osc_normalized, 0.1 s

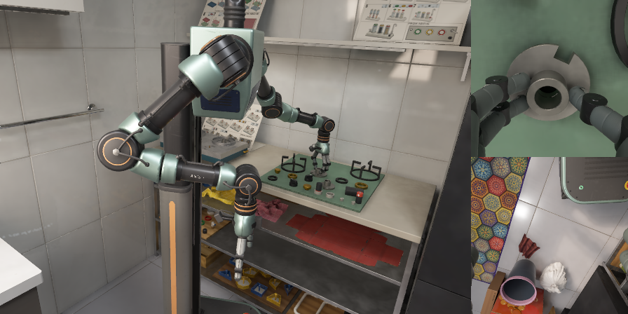R 153 -275 868, 0 0 -100, 0 100 0, 126, tips 0 -75 146, 12 74 147, -12 74 147. L 423 595 825, 0 0 -100, -60 80 0, 34, tips 0 26 146, 12 -25 147, -12 -26 147. Base. Camera 237 -1043 1446, -14 93 -34, 98 17 5

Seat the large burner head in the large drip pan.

[0.000, 0.000, 0.000, 0.000, 0.000, 0.000, -1.00, 0.000, 0.000, 0.000, 0.000, 0.000, 0.000, 0.000, 0.000, 0.000, 0.000, 0.000, 0.000, 0.000, 0.000, 0.000, 0.74, 0.000, -0.009, -0.006, 0.000, 0.007, 0.000, 0.000, 0.009, -0.006, 0.000, 0.000, 0.000]
